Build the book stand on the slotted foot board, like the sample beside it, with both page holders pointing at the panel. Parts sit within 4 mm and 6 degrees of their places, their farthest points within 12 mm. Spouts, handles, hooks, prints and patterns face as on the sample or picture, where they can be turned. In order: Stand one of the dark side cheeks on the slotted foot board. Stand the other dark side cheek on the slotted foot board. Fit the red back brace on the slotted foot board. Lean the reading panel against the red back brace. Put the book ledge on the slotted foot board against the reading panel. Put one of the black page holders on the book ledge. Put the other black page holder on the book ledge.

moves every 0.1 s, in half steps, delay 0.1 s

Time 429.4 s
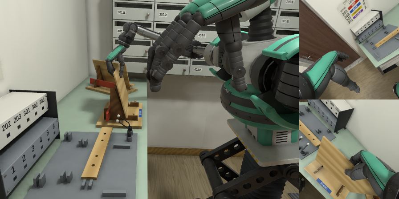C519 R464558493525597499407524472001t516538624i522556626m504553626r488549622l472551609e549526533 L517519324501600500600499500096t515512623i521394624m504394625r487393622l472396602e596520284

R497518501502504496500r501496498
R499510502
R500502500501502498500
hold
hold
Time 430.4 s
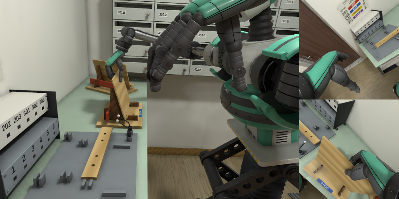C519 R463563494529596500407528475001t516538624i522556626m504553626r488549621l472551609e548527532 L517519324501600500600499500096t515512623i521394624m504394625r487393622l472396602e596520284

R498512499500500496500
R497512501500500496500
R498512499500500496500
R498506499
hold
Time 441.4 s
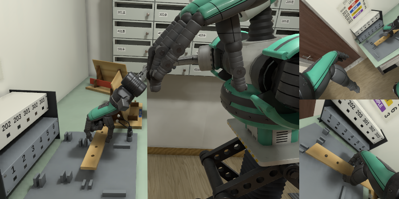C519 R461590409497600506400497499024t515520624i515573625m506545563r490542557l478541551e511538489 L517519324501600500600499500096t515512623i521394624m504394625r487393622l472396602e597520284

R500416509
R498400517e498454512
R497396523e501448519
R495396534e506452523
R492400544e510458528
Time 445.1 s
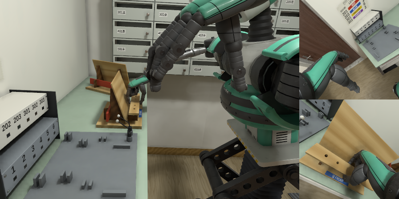C519 R484589496497600500400497497024t515520624i515573625m506545563r490542556l478542551e581523539 L517519324501600500600499500096t515512623i521394624m504394625r487393622l472396602e596520284

hold
R498506499
R498514499498502499500
R498514499
R498510499
R500510500
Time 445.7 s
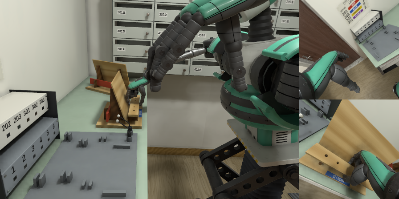C519 R483591496498600499400498498024t515520624i515573625m506545563r490542556l478542551e580523539 L517519324501600500600499500096t515512623i521394624m504394625r487393622l472396602e596520284

R500510500
R500510500
R500512500
hold
R500504500
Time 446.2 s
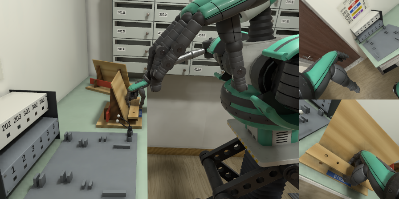C519 R483594496498600499400498498024t515520624i515572625m506545563r490542556l478542551e580524539 L517519324501600500600499500096t515512623i521394624m504394625r487393622l472396602e596520284

hold
hold
R500506500500500500500t502519496i502482496r500501500
R500510500t502520496
R498512499i502481495
R497512501
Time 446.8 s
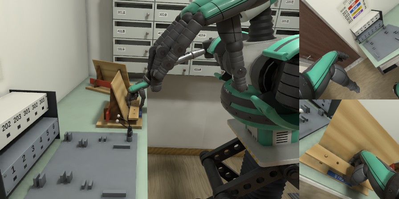C519 R483595496497600499400497498024t515520624i515572625m506545563r490543556l478542551e580524539 L517519324501600500600499500096t515512623i521394624m504394625r487393622l472396602e596520284

hold
R499512502
hold
R499512502499500497500
hold
hold
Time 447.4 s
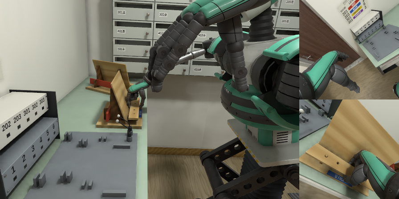C519 R483595495496600499400496497024t515519624i514571625m506545563r490543556l478542551e580524539 L517519324501600500600499500096t515512623i521394624m504394625r487393622l472396602e596520284

R502506501501500498500t502515497i502487497
R504500500t501505499i501495499
R504498500t500499500i500500499
R504498500t500498500i500501500
R504498500500500500500t500497500
R502496501t500497500i500501500
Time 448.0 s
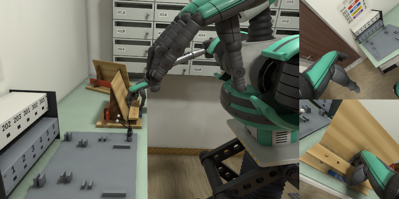C519 R484595496497600499400497497026t515519624i514575625m506545563r490543556l478542551e580524539 L517519324501600500600499500096t515512623i521394624m504394625r487393622l472396602e596520284

R502482501t500495500i500503500m500499502r500499501l500499501
R502464501t500497500i501503500m500499505r500498504
R513444500t500499500m500500506l501498505
R523432499m500500506r500499507l501499503
R525442500i500499500m500500506l501499506
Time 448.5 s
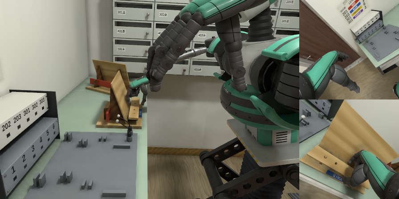C519 R485588496496600499400496497033t515514624i515579626m506544567r490541559l478541553e584522539 L517519324501600500600499500096t515512623i521394624m504394625r487393622l472396602e596520284

R520460501i500499500m500499505r500500504
R509480500r500500502l500499504e514502499
hold
R500498500r500500501
hold
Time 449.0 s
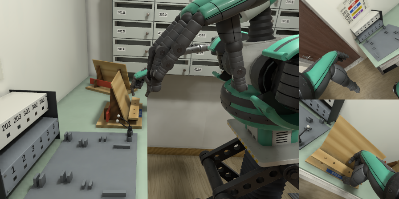C519 R489579496496600499400496497032t515515624i515579626m506544574r490540565l478539559e590520538 L517519324501600500600499500096t515512623i521394624m504394625r487393622l472396602e596520284

hold
R500500500t500497501i501504501m500500505r500500501
Rt500489501i502513501m499503521r500497512l501499504
Rt500480500i504521500m498524542r499507537l501501526
Rt500478498i505520498m498555543r496541553l497524546
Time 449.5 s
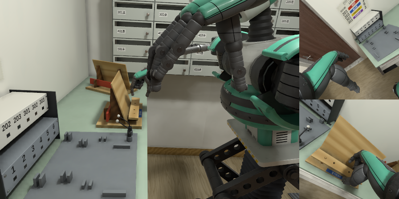C519 R489578496496600499400496497038t515510625i516584627m506543582r490539570l479538561e590520538 L517519324501600500600499500096t515512623i521394624m504394625r487393622l472396602e596520284

Ri504513497m499552526r498568539l492559538
Rt501492498m500537507l492561514
Rm500516500r500527500l496535497
Rt500499500r500508498l500512495
Rl501505497
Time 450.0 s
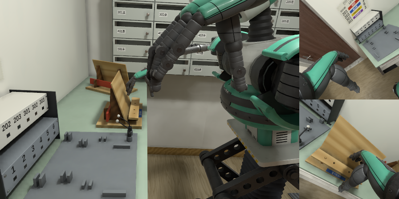C519 R489579496496600499400496497096t515488623i521602625m504604625r487604622l471598605e590520538 L517519324501600500600499500096t515512623i521394624m504394625r487393622l472396602e596520284

Rl501504498
R500496500t500503501i500499500m500497500r500497500l500501500
R498480499t500508501i500494500m500491500r500491500l500495503
R497458496t500511501i500491500m500488500r500488500l500492504
R492432489t500512500i500493499m500488500r500488500l500491504
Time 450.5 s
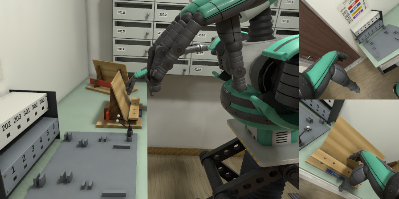C519 R489577496496600499400496497094t515491624i521599626m504602625r487602622l472602604e590520538 L517519324501600500600499500096t515512623i521394624m504394625r487393622l472396602e596520284

R485414481500504500500t500512500i500492499m500488500r500488500l500491504
R474408468500510500500t500512500i500490500m500488500r500488500l501492502
R465414456499518497500t500514500i500489500m500488500r500488500l501489501
R459426446500528496500t500512500i500488500m500488500r500488500l500487500
R459440442502534496500t500510500i500489500m500488500r500488500l500488500e367512485
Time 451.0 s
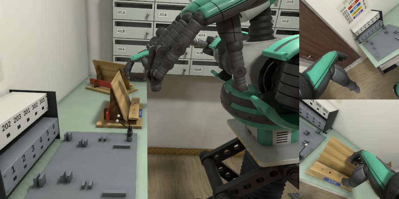C519 R484556489497600499400497504056t515511624i521583626m504582625r487582622l473586609e578522539 L517519324501600500600499500096t515512623i521394624m504394625r487393622l472396602e596520284

R464456440501536498500t500509500i500495500m500495500r500495500l500495500
R469468440501536498500t500502500i500494500m500495500r500496500l500495500
R475480441502536496500t500503500r500498500
R481488442502536496500i500498500m500499500
R489500444500536496500t501509498i500496499m500498499e419486447
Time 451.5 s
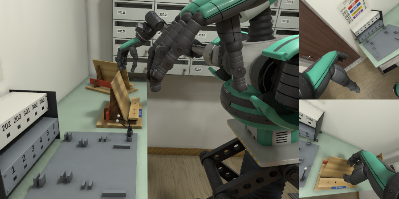C519 R475545474500600501407500536033t515522624i521570626m504570625r487571622l472573609e545523531 L517519324501600499600499500096t515512623i521394624m504394625r487393622l472396602e596520284

R496506444500536496500t500501500i500498500m500499500e431478447
R503514445501536498500i501500500e440476447
R508524443501536498500e451462451
R514536444499536497500t500499500i500501500e460454451
R519546444499536497500e465456452
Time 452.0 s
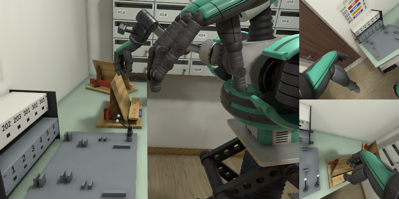C519 R474548458504600501424502565029t515524624i521569625m504569625r487570622l472572609e527517517 L517519324501600499600499500096t515512623i521394624m504394625r487393622l472396602e596520284

R524564447499534497500e467464451
R525578450499530497500e469474452
R523590458498520499500e475480454
R518598467498512499500e480476457
R513596480e484488466
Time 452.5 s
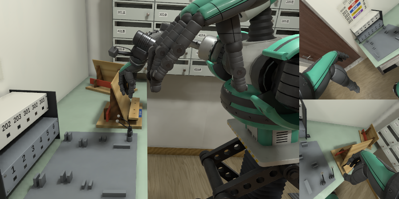C519 R480566445506600499445504584030t515524624i521569625m504569625r487570622l472572609e518509504 L517519324501600500600499500096t515512623i521394624m504394625r487393622l472396602e596520284

R508592489500502500500e482516474
R506574494
R502552496
R500524500
R500506500
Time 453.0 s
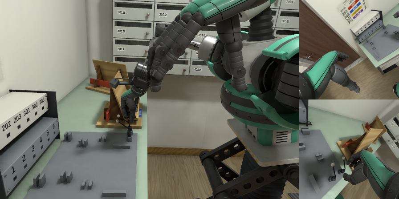C519 R483588442506600499448504585030t515524624i521569625m504569625r487570622l472572609e514511498 L517519324501600500600499500096t515512623i521394624m504394625r487393622l472396602e597520284

hold
hold
R502518501
R501534503498502499500
R501538503
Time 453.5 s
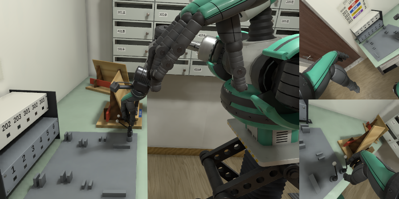C519 R483591442506600499448504585030t515524624i521569625m504569625r487570622l472572609e514513498 L517519324501600500600499500096t515512623i521394624m504394625r487393622l472396602e597520284

R502532501
R503520499
hold
hold
Rt500502500i500497500m500497500r500497500l500497500
Rt500504500i500495500m500495500r500495500l500495500
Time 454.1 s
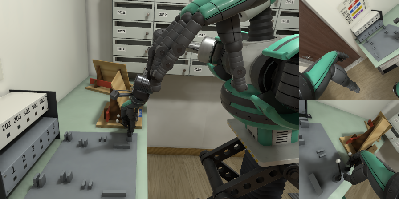C519 R483597442506600498449505586030t515524624i521569625m504569625r487570622l472572609e513516497 L517519324501600500600499500096t515512623i521394624m504394625r487393622l472396602e597520284

Rt500504500i500495500m500495500r500495500l500495500
Rt500504500i500495500m500495500r500495500l500495500
Rt500504500i500495500m500495500r500495500l500495500
Rt500504500i500495500m500495500r500495500l500495500
Rt500504500i500495500m500495500r500495500l500495500
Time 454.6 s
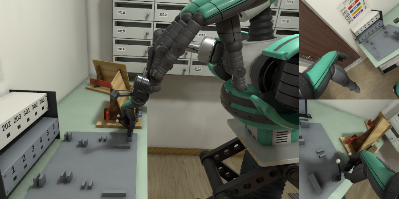C519 R483597442506600498449505586015t515531624i521561626m504561625r487562622l472564609e513516497 L517519324501600500600499500096t515512623i521394624m504394625r487393622l472396602e597520284

Rt500504500i500495500m500495500r500495500l500495500
Rt500504500i500494500m500499500r500495500l500495500
Rt500503499i500498499m500499499r500494500l500494500
R500500500t501510497i500495498m500497498
Rt501512496i500494497m500496498
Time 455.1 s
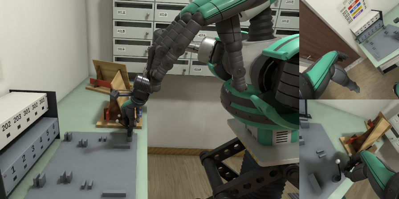C519 R483597442506600498449505586010t515533624i521557626m504558626r487553622l472555609e513516497 L517519324501600500600499500096t515512623i521394624m504394625r487393622l472396602e597520284

hold
Ri499493497m500495498r500499500l501499500
hold
hold
R500490500
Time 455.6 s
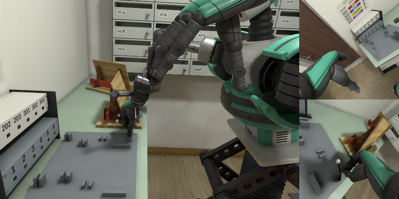C519 R483597442506600498449505586007t516535624i521557625m503557625r487551622l473553609e513516497 L517519324501600500600499500096t515512623i521394624m504394625r487393622l472396602e597520284

R500482500
R500474500e503482499
R500472500
R502472501
R500474500
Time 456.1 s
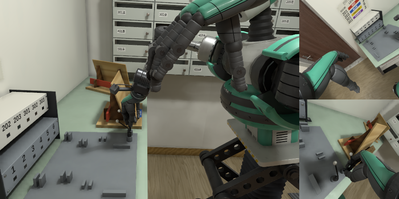C519 R483591442506600498449505586007t516535624i521557625m503557625r487551622l473553609e514513498 L517519324501600500600499500096t515512623i521394624m504394625r487393622l472396602e596520284

R500484500501500498500
hold
hold
hold
R501482503
R501462507
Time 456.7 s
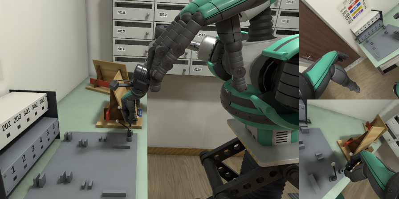C519 R483589442507600499449505586007t516535624i521557625m503557625r487551622l473553609e514512498 L517519324501600500600499500096t515512623i521394624m504394625r487393622l472396602e596520284

R501440523
R502430542
R503436565501500503500e546470559
R504452582t500512496i500492498m501494498e557480567
R503472592502500501500t500511497e561500572
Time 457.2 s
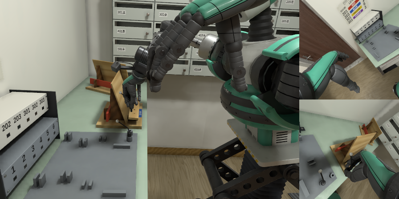C519 R483574451506600499448504586007t516535624i521557625m503557625r487551622l473553609e521506507 L517519324501600500600499500096t515512623i521394624m504394625r487393622l472396602e596520284

R504490598504500502500t500513496e566514572
R503510599t500515495i499491496m501493497e569518566
R502528594
R501546578501500503500
R504560561
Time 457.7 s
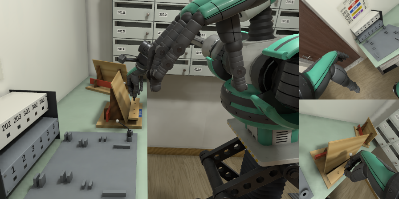C519 R484573476505600500448503585007t515535624i521556625m504557626r487551622l473553609e539509526 L517519324501600500600499500096t515512623i521394624m504394625r487393622l472396602e597520284

R501554537
R500540516t501513496i499493498m500494497
R500524504t501511496i499494498
Rt501510497i499494498
R500500500502500501500
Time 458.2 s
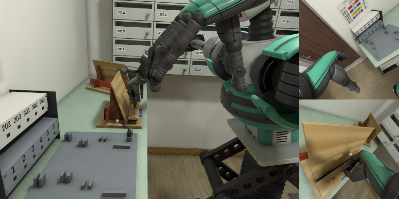C519 R484585485504600500448502586007t515535624i521556625m504557626r487551622l473553609e544516530 L517519324501600500600499500096t515512623i521394624m504394625r487393622l472396602e597520284

hold
hold
R500502500497500501500
R498504499496498500500
R498506499496496500500
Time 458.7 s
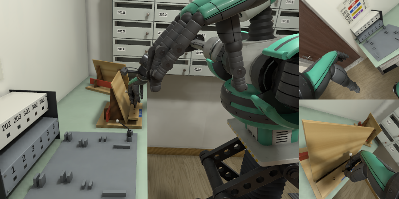C519 R484586485503600500448502585007t515534624i521556625m504557625r487551622l473553609e545516530 L517519324501600500600499500096t515512623i521394624m504394625r487393622l472396602e597520284

R500508500496496500500
R500508500
R500508500
R500510500
R500512500
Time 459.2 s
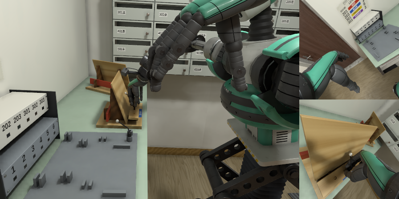C519 R484588485503600497446504584007t515534624i521556625m504557625r487551622l473553609e545517531 L517519324501600500600499500096t515512623i521394624m504394625r487393622l472396602e597520284

Rt500512497
R502506501t501514496i499493498
Rt501515495i499492497
Rt501516494i499491496m501493497
R502506501
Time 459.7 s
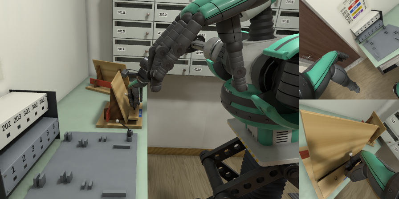C519 R484589485503600497446504584007t515535624i521556626m504557625r487551622l473553609e545517531 L517519324501600500600499500096t515512623i521394624m504394625r487393622l472396602e597520284

R502512501499500502500i500491497
R502518501500500504500
R503522499500500504500
R503524499500502504500
R502526501500502504500e499502502
